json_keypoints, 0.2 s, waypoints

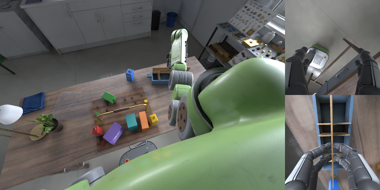R 512 -533 135, -2 -1 -100, -88 48 1, 0, tips 19 -7 146, 18 6 146, -18 6 145, -18 -7 145. L 64 597 125, 0 0 -100, 89 45 0, 126, tips 18 74 147, 18 -74 147, -18 -74 147, -18 74 147. Base. Head -30 60. Camera 90 -34 772, 43 -25 -87, -50 -87 0
{"right": {"points": [514.1, -532.1, 255.4, 520.7, -537.8, 135.3, 503.1, -528.2, 135.5], "thumb": [18.8, -6.6, 145.6], "index": [18.4, 6.4, 146.0], "middle": [-18.4, 6.3, 145.4], "ring": [-18.4, -6.8, 145.0]}, "left": {"points": [63.6, 596.6, 244.7, 128.8, 629.6, 124.7, -1.7, 563.9, 124.6], "thumb": [18.4, 74.0, 146.6], "index": [18.4, -74.1, 146.5], "middle": [-18.4, -74.1, 146.5], "ring": [-18.4, 74.1, 146.5]}, "base": [0.0, 0.0, 0.000], "head": [-0.523, 1.047]}

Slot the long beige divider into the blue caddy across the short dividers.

{"right": {"points": [513.8, -532.7, 252.3, 520.6, -538.5, 132.2, 503.0, -528.9, 132.4], "thumb": [18.8, 22.6, 125.9], "index": [18.4, -34.5, 114.1], "middle": [-18.4, -32.4, 115.2], "ring": [-18.4, 31.2, 117.0]}, "left": {"points": [63.4, 596.6, 244.7, 128.7, 629.5, 124.7, -1.8, 563.7, 124.7]}, "base": [0.1, 0.0, 0.000]}
